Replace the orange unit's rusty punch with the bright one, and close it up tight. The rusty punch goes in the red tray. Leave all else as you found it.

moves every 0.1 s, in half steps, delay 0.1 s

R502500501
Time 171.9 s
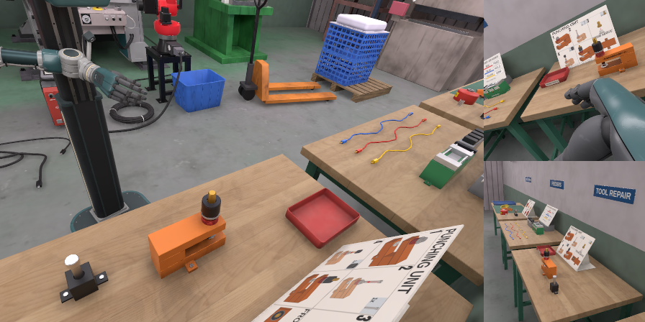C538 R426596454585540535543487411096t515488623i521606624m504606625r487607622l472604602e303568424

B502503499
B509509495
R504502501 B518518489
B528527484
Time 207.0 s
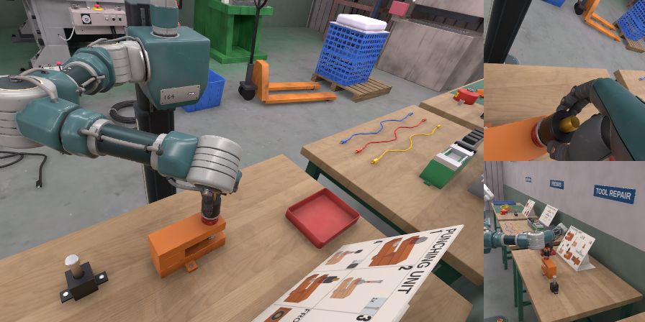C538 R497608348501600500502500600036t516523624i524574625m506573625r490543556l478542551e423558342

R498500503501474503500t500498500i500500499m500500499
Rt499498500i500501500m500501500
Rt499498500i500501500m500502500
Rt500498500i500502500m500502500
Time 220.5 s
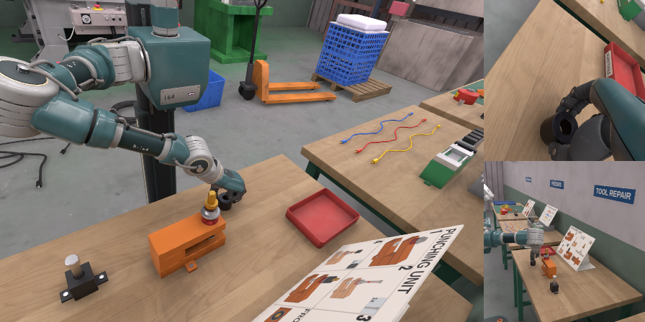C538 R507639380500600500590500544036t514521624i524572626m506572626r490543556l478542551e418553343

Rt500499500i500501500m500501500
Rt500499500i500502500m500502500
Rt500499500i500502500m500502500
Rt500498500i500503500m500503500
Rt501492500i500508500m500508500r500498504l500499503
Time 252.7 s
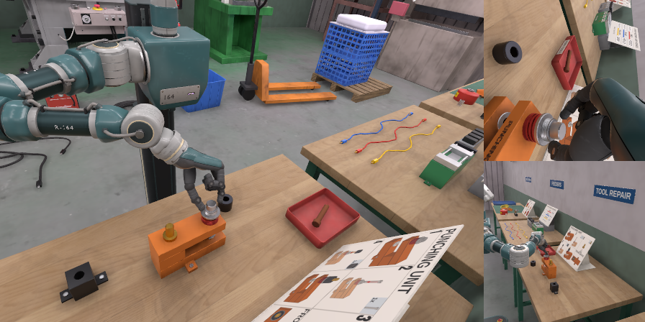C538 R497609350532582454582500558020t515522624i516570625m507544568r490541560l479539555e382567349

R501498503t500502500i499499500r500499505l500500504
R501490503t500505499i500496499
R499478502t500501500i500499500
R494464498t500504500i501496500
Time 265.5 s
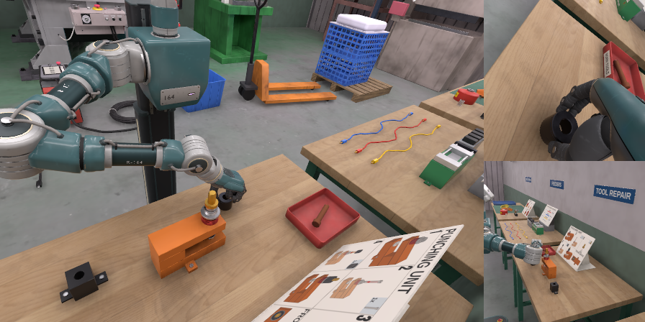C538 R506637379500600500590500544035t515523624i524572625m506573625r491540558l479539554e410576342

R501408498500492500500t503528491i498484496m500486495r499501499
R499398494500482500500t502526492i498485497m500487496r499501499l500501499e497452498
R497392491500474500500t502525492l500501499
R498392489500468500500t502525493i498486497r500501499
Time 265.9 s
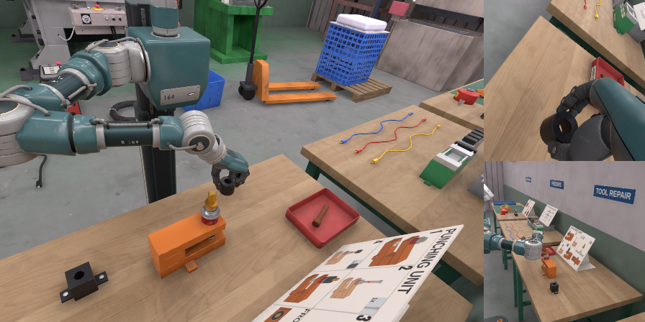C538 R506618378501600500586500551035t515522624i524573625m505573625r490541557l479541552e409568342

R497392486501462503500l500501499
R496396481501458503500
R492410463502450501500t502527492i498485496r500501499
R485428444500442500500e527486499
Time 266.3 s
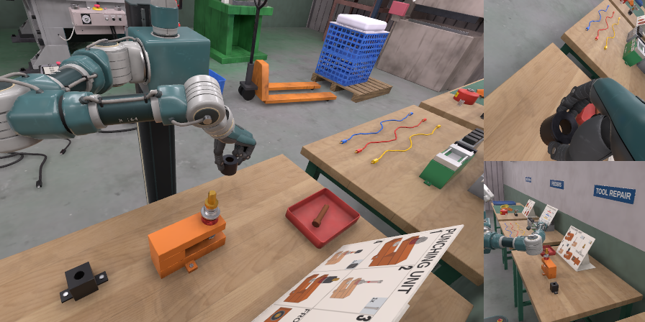C538 R505597374500600500569500572035t515522624i524573625m505572625r490542556l478542551e411561342

R481454429500438500500t502528491e534492499
R479472420501436503500t502530490i498484496m500486495e539498500
R479488418501436503500e550502501
R479496420501436503500e554500503
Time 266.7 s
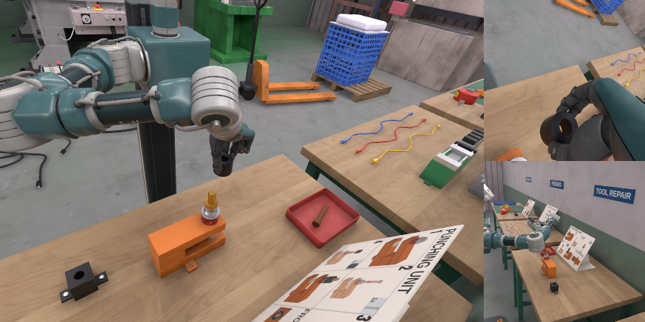C538 R501588359501600501532499595035t515522624i523572625m505572625r490543556l478542551e418559342

R482512441499442502500
R489526463499450502500
R496538485499460502500e532504503
R498542496499466502500e525494503
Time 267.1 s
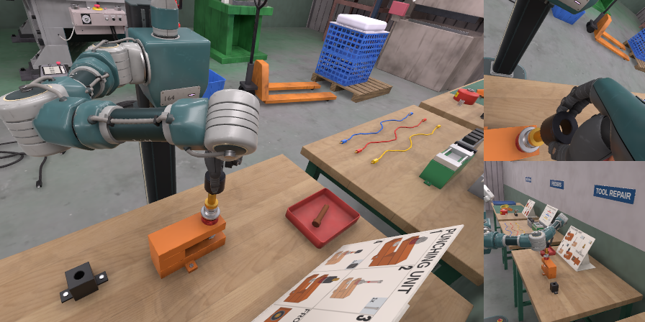C538 R497591348501600501494499600035t514522624i523572625m505572625r490543556l478542551e427561342

R499538502499472502500e518494502
R498530503499478502500e513500502
R501516503e509502501
R501506503e504502501
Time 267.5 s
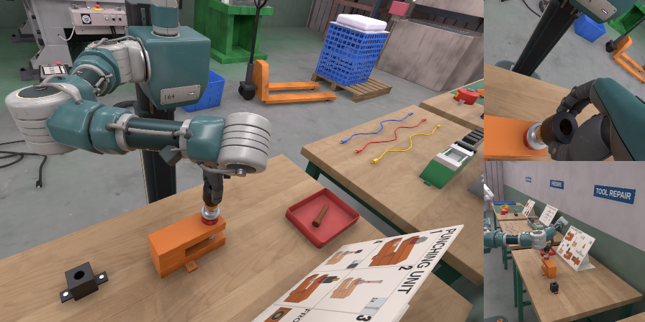C538 R497598348500600501476499597035t514522624i523572625m505572625r490543556l478542551e430560343

Re504498501
hold
hold
R501504506
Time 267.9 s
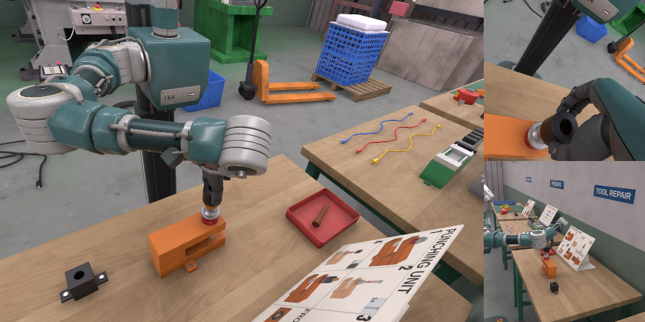C538 R497599348500600500475499597035t514522624i523572625m505572625r490543556l478542551e431560343

R500510507
R498516506
R498516503
R499518504
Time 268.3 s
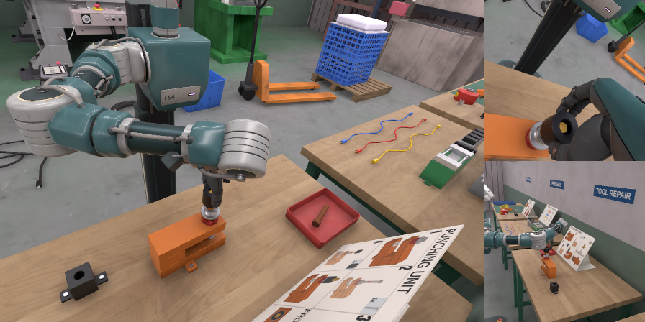C538 R497601348500600500476500597035t514522624i523572625m505572625r490543556l478542551e430561343

R501518503
R501518503
R501518503
R499516504
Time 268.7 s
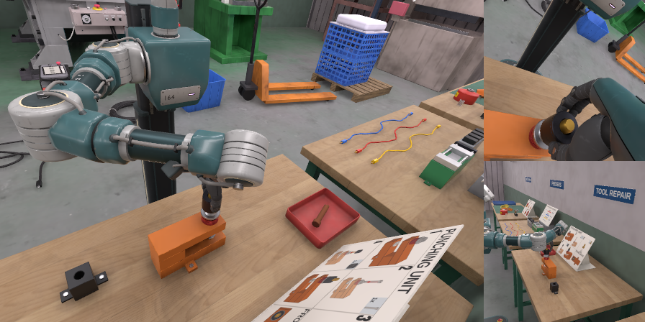C538 R497605348500600500476500597035t514522624i523572625m505572625r490543556l478542551e430563342

R501514503
R501508503
hold
hold
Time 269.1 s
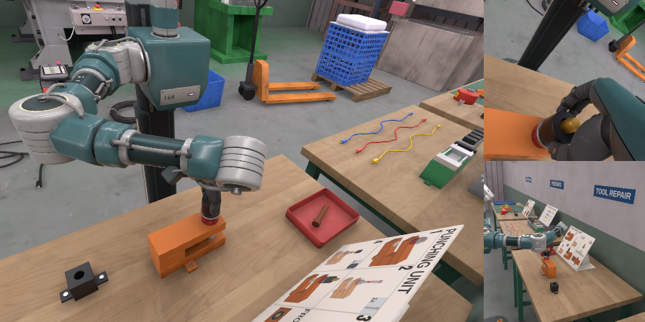C538 R497608348500600500476500597035t515522624i524572625m505572625r490543556l478542551e430564342

R502502504500502500500t502527492i498485497m501487496
R502502504500510500500
R502502504500534500500t502525493i498486497m500488497
R502504504498560499500t502524494i498487497e450498495
R502504504498588499500t502523494m500489497
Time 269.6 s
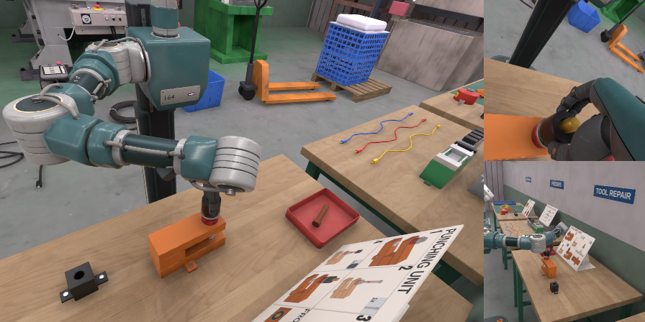C538 R497608348500600500491500600035t515522624i524573626m506573625r490543556l478542551e428565342

R502504504498608499500t501522494i498488497
R502504504500618500500m500490497e395498505
R502504504500618500500t501523494
R502504504498614499500t502526493i498488497m500489497
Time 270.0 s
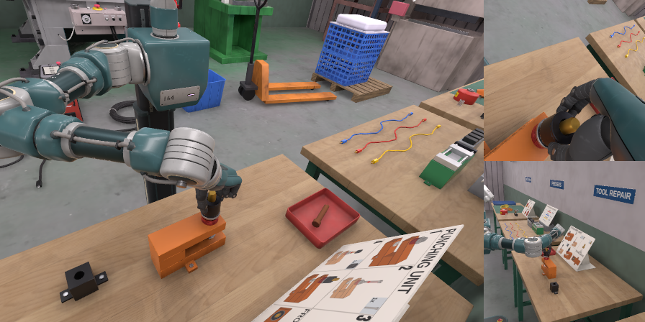C538 R497608348499600500560500580036t515521624i524572625m506572625r490543556l478542551e410564342

R503504502498608499500t502528492i498487497e423470517
R503504502498600499500m500488497
R502504504498592499500
R502504504498586499500e476474510
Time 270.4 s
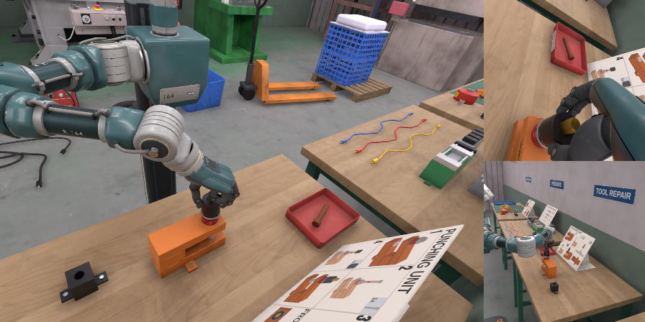C538 R497608348499600500598501519035t514521624i524571625m506571625r490543556l478542551e395558345

R502504504498584499500
R502504504498584499500e512466503
R502502504498586499500t504527492i499488497m500489496
R502502504499594502500
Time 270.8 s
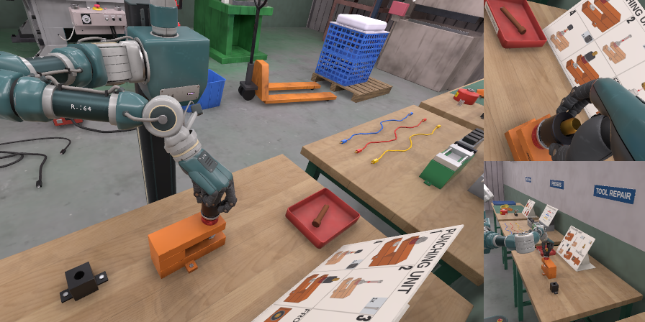C538 R497608349500600500592500461035t513521624i524571625m506572625r490543556l478542551e393552346

R502502504499600502500t505525493i498489497e571478488
R504502505497608501500
R504502505497614501500e609474493
R504502505497618501500t506527492i498488497
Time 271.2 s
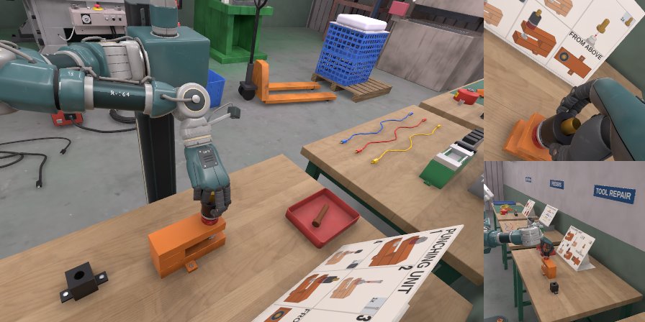C538 R498608349500600501544500410035t513521624i523571625m506572625r490543556l478542551e406547344

R503500507499618502500e618480508
R503502507499618502500t507528492i498487497m500487496e614452525
R503502507498616503500t506524494i499488498m500488497e609426543
R504500508498586503500t502510498i499495499m500495499e579444537
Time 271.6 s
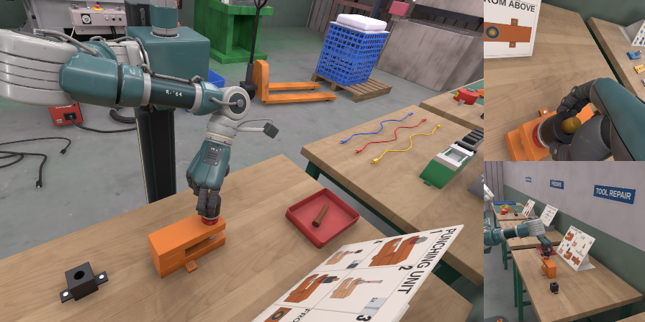C538 R498608349501600501464501407035t513523624i524573625m506573625r490543556l478542551e429541346

R504502508499544502500t499499500i500499500m500499500e540476520
R503502507500514500500t499497500i499499499m500499499
Rt500496500i499500499m500500499
Rt500497500i499500500
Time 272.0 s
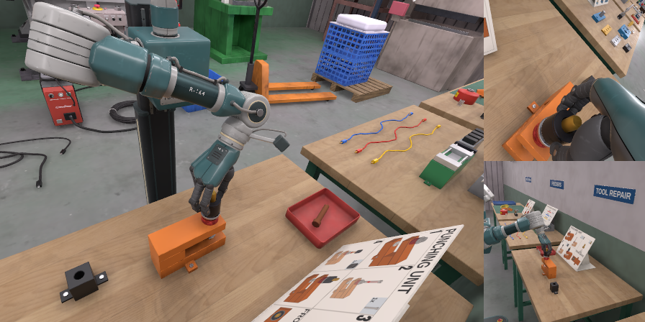C538 R498608349500600499438500422039t512521624i524576625m506577625r490543556l478542551e439533351

R501500506t500494500i500503500m500502500
Rt501494500i500503500m500503500r500499502l500499501
R499500504502484501500t502496500i500503500m500503500r500498506l501498505
R499500502502460501500i499502500r500499504l500499504
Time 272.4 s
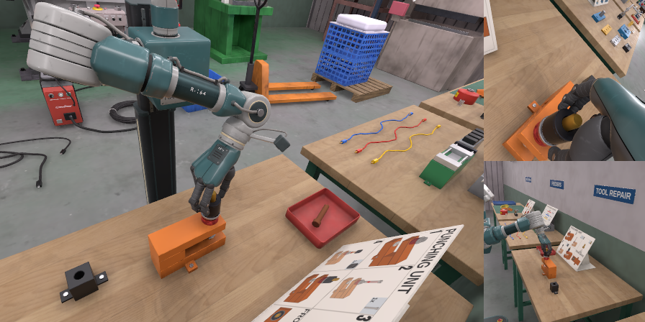C538 R498608349500600500439500421049t513515624i524579625m506580625r490542557l478541552e440533351

R497498501500430500500i500501500r500499506l500500504
R497498501501406498500i500498500m500498500r500499505l500499504e423492488
R499498502501392498500r500499505l501499504
R499498502502388501500r500500502
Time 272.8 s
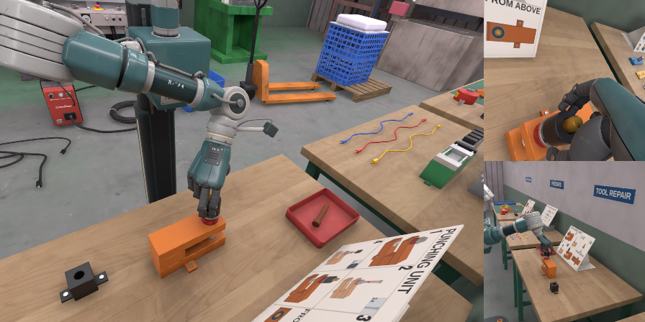C538 R498608349500600500487500401050t514515624i524580625m506580625r490540564l478539558e430533350

R499500502502386501500r500500501e385522491
R499500502500386500500
R499498502501394498500
R499500502501402498500e419522508
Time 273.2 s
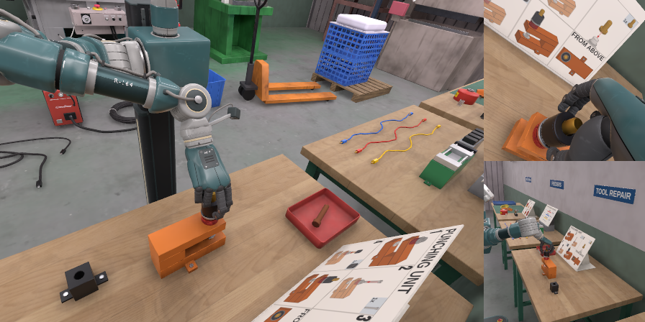C538 R498608349499600500562500422049t514515624i524579625m506579625r490540566l479539559e408536348

R502500501503410499500
R502500501503418499500
R500500500503424499500
R500498500501426498500
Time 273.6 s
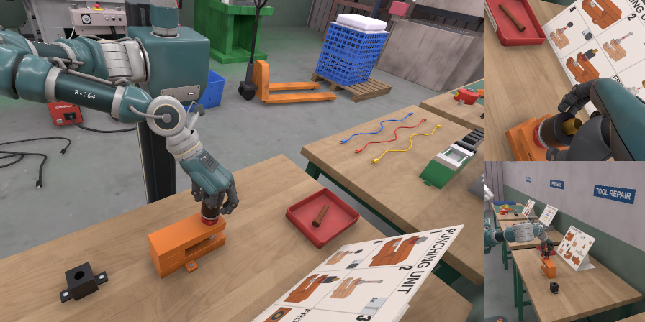C538 R498608349499600500596501473049t514515624i524579625m506579625r490540566l479539559e396540349

R502498501501426498500e492554487
R501498503501422498500
R499500502503418499500
R501498503503408499500
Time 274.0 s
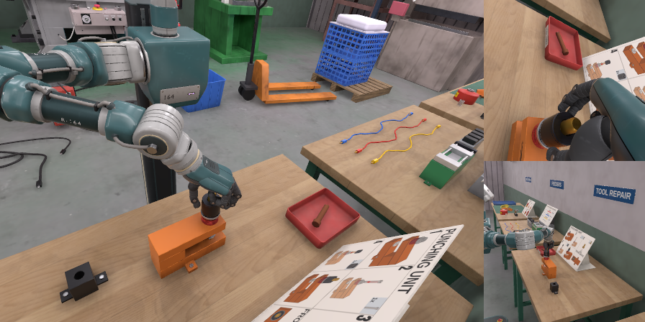C538 R497608348500600500597500525049t514515624i524579625m506579625r490540566l479539559e394549347

R501500503502398501500e564530481
R501500503500392500500
R502498501500388500500e594516487
R501498503502386501500
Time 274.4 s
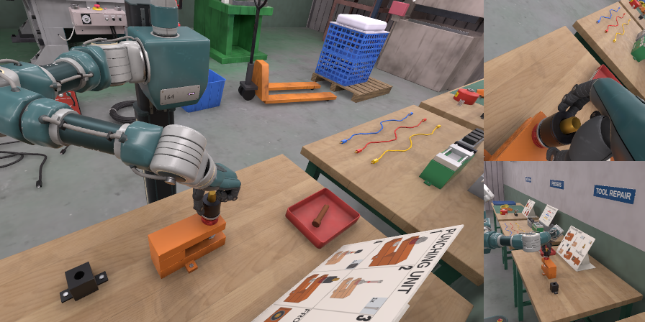C538 R497608348500600500557500582049t514515624i524579625m506579625r490540566l479539559e406556343

R501498503502390501500e603508498
R501500503502406501500
R499498502499430502500t501503500i500497500m500497500
R498500503499458502500t501509500i500491500m500492500e538498504
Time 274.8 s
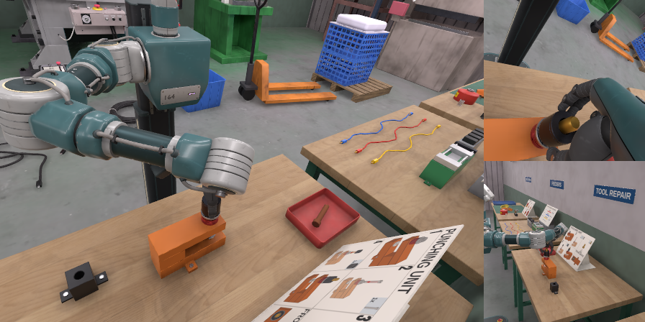C538 R497608348501600501489499599049t514515624i524578625m506579625r490540566l479539559e425558342

R499498502497480501500t501510500i500495500m500490500
R499498502497496501500t500503500i500495500m500496500
R501500503499512502500t500499500i500499500m501500500
R501500503499536502500t501516497i499491498m500493497r500500499l500500499
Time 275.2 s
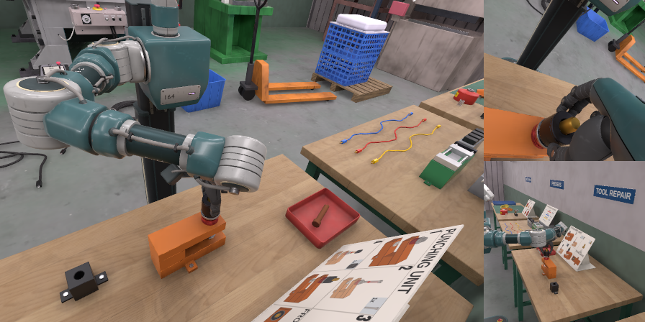C538 R497608348501600500477500597039t515519624i524573625m506573626r490540566l479539559e429557343

R499500502499562502500t503532491i498484496m500485495r500500497l500500497e450502495
R499500502497590501500t505541485i498479494m499480493l501500497e423498496
R501500503498608499500t506539485m499481493r500500497e402492501
R499500502498616499500t506539485i497478494m499480493r500500497l501501498
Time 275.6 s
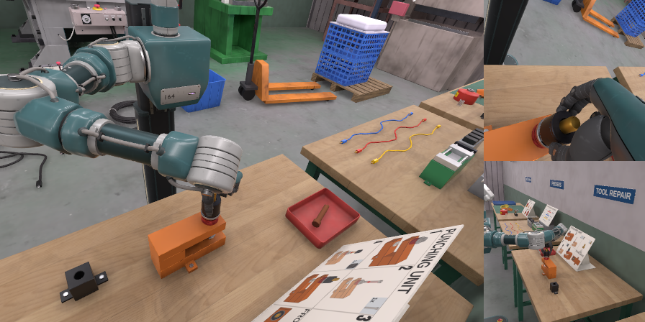C538 R497608348499600500525500597035t513522624i524572625m506572625r490540563l479539556e420557342

R499500502498616499500t506537486i497480494m499481493l500500498e399484513
R501500503498610499500t506533489i497481495m500483494r500500497l500500498
R501502503498604499500t505528491i498484496m500485495r500500497l500500498e432460521
R501502503498594499500t504525493i498486497m500487496l500501498
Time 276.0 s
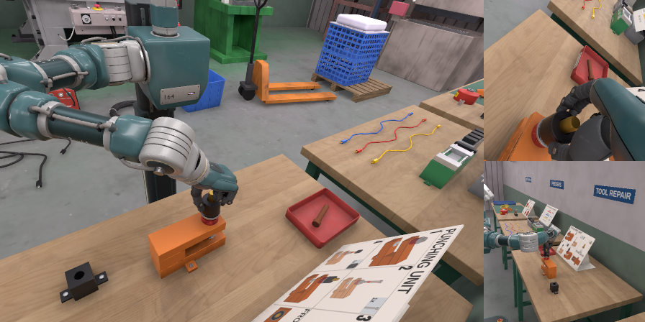C538 R497608348500600500587500550035t515522624i524572625m506572625r490540560l479540554e400554344

R499500504497582501500t503522494i498487497m500489497r500501498l500501498e469450520
R499500504497576501500t502520495i498488497m500490497
R501502503497574501500l500501499
R499502504497574501500t503521495i499488498r499501499l500501499e502482504
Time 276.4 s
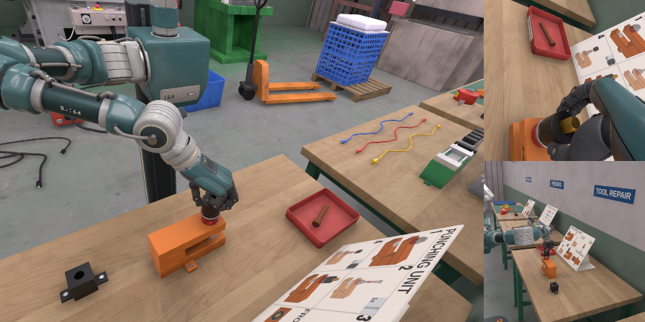C538 R497608348500600501600500494036t515521624i524572625m506572625r491541557l479541552e394544348

R499500504497574501500t503524494i499487498m500489497e509510494
R501500503498580499500t504528492i498485497m499487496r499501499e520532485
R502500504498594499500r500502499e545526480
R502500504497608501500t503527492
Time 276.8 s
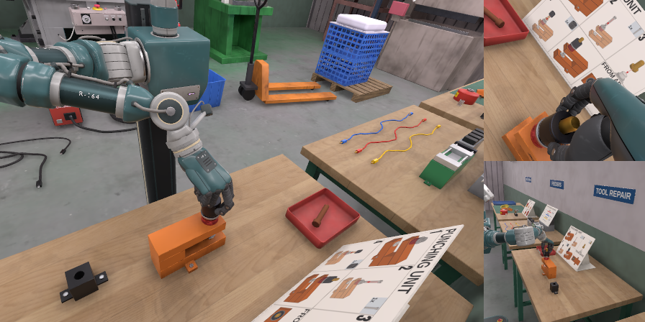C538 R497608348500600501582500443036t515521624i524572626m506571625r490542556l478542551e395544348

R504500505499616502500m500488496
R504498505499618502500t502526493i499486497e619472497
R502498504497618501500e621466508
R504498505496618502500t504525494i499487497m500489497
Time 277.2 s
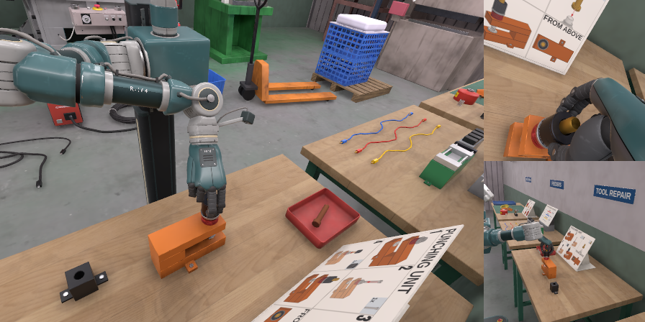C538 R497608348501600501516501401036t514520624i524571626m506571625r490543556l478542551e414543345

R504498505499618502500t504524494i498488497m500490497e611472523
R504498505501606503500t503515497i499492498m500493498e594454533
R504498505499568502500t501504500i500498500m500498500
R502498504499530502500t501499500i501500500m500500499
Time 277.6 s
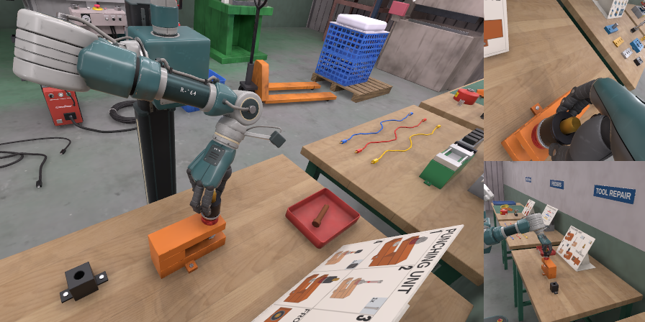C538 R497608348500600500443500418036t513521624i524572626m506572626r490543556l478542551e436536349

Rt501498500i500501500m500500499e507496505
R502498504502502501500t501498500i500501500m500501499
Rt501498500i500502500m500501500
Rt501495500i500506500m500505500r500499502l500499501
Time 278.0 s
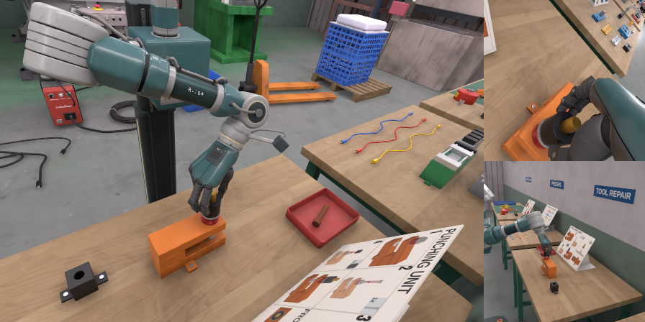C538 R498608348500600500438500422041t513518624i524574626m506575625r490543556l478542551e439534351

Rt501496500m500505500r500497503l501497503
Rt501498500m501505500r500499505l501498505
R501500503500496500500t501500500i499500500m501501500r500499503l500499503
R499500502500476500500r500500502l500500502
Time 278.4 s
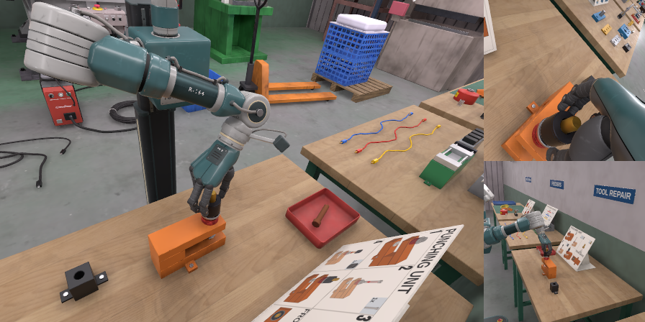C538 R498608349500600500438500422050t514514624i524579626m506580625r490541560l479539555e439534351

R499500502500452500500r500500502l500501503
R498500503500422500500m500499500r500500502
R498498503500400500500r500500502l500500503e419496488
R498498503502390501500r500500502
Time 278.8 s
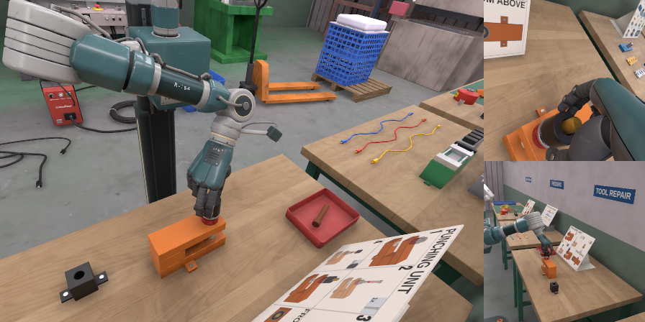C538 R498608348500600500474500403049t515515624i523579626m507579625r490541563l478540558e433533350

R499500502502388501500r500500502e389512489
R500500500503386499500r500500502l501500501
R499500502501388498500e382532499
R499500502501396498500r500499501
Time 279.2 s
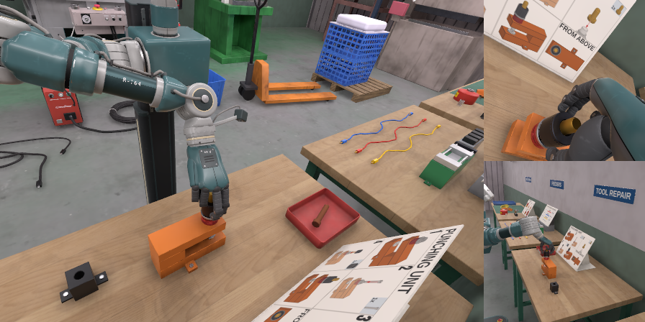C538 R497608348499600501551501414049t515515624i523579626m507579625r490541565l479539560e411535348

R501500503501404498500e426518509
R502500501503412499500
R502498501501420498500
R502498501501426498500
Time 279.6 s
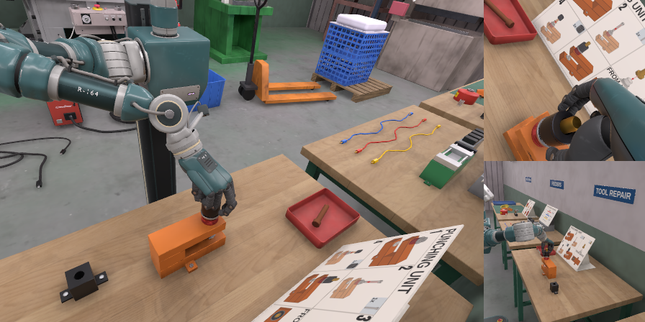C538 R497608348499600500593501464049t515515624i523579626m507579625r490540566l479539560e396539349

R502498501501426498500e485562487
R501500503503422499500
R499502502503418499500
R501498503503410499500
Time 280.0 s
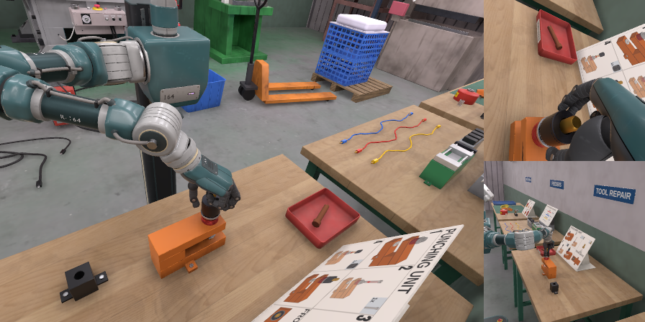C538 R497608348500600500599500516049t515515624i523579626m507579625r490540566l479539560e393549347

R502498504502400501500
R502500504501392498500
R502500504501388498500e589526484
R501500503502386501500
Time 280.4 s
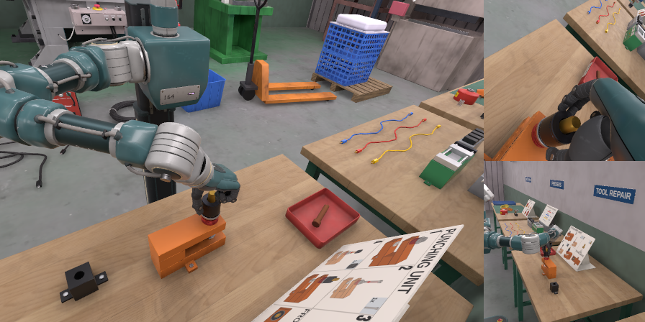C538 R497608348500600500565500576049t515515624i523579626m507579625r490540566l479539560e403557343

R501498503502386501500e607504496
R499498504502398501500
R501498503499416502500i500499500
R499500502497444501500t500506500i500494500m500494500
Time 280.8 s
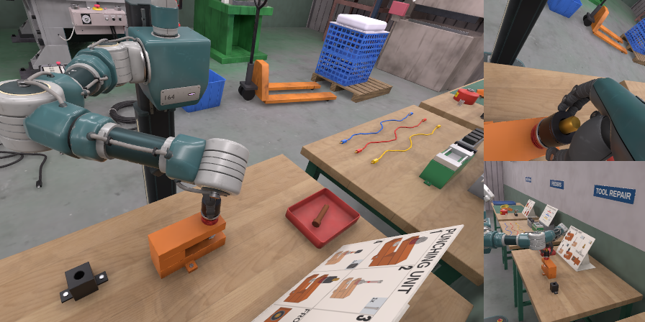C538 R497608348501600501495499600049t515515624i523579626m507579625r490540566l479539560e423559342

R499500502497470501500t500510500m500490500
Rt500505500i500494500m500495500
R501498503499502502500t500499500i500498500m500499500
R501500503499524502500t501516497i499491498m500492497r500501499l500500499e487496498
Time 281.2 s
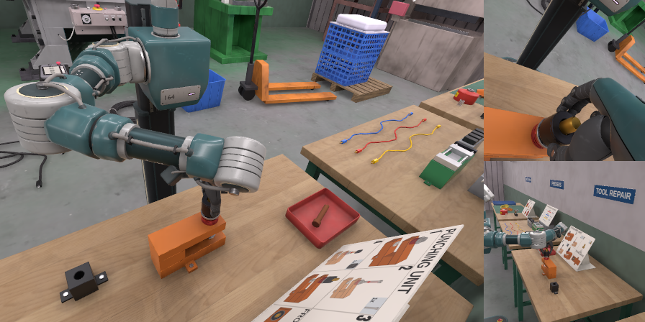C538 R497608348501600500476500597039t515519625i523574626m506574626r490540566l479539560e429560343

R501500503499548502500t503532490i499484495m499485494r500500497l500500497
R499500502497576501500i498484496m499485495e436498495
R499500502498600499500t504527492i498486496m499488496r500500497l501500497
R501500503498614499500t504525493i498486497r500500497l501501498e396492504
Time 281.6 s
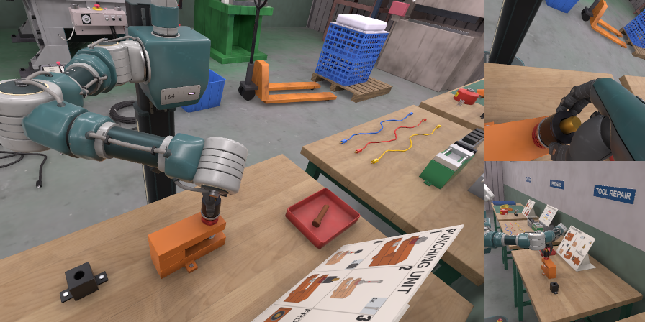C538 R497608348500600500515500599035t514522624i524572625m506572625r490540563l479539557e422559342

R501500503498618499500t504527492i498485496m500487496r500500497l501501498
R501500503498614499500t504528491i498484496m500486496r500500497l500500498e407478516
R501500503498606499500t504529491r500500497l500500498
R501500503498598499500t504527492i498485496m500487496l500500498e442458521
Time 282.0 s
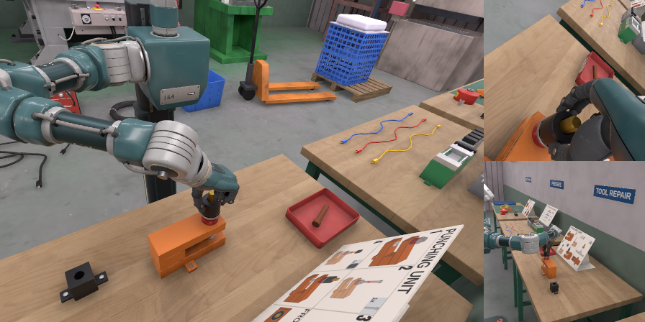C538 R497608348500600500582500557035t514522624i524572625m505572625r490540560l479540554e402556344

R501500503498588499500t504526492m500488496r500501498l500501498
R501500503498580499500t503525493i498486497m500489497l500501498
R501500503497576501500t503524493i498487497
R501500503499576502500m500490497r499501499l500501499
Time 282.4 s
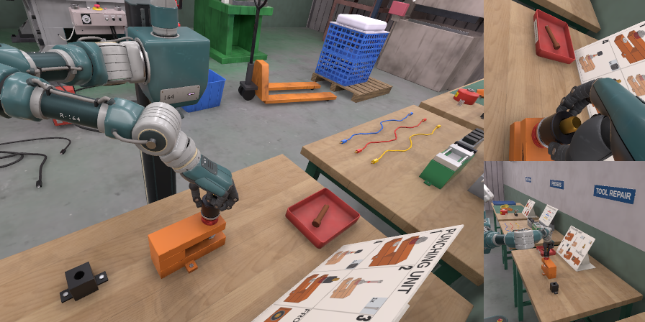C538 R497608348500600500600500500035t515521624i524572625m506572625r491541557l479541552e393548347

R501500503499576502500t503523494e509500497
R501498503498580499500r499501499e518516491
R501498503498588499500
R502498504498598499500
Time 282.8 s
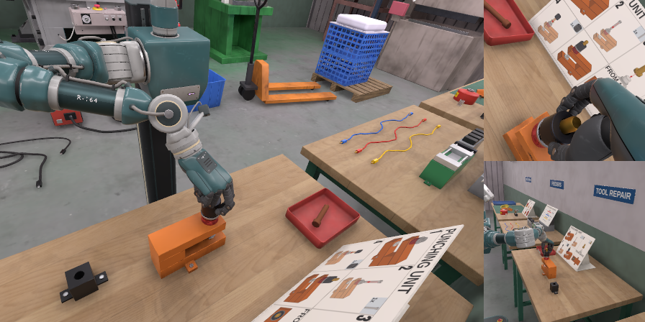C538 R497608348500600500586500448036t515521624i524572625m506572625r490542556l478542551e395546347

R503498502497606501500e592472490
R503498502497614501500r500501500
R503498502497618501500e619474499
R502498504500618500500
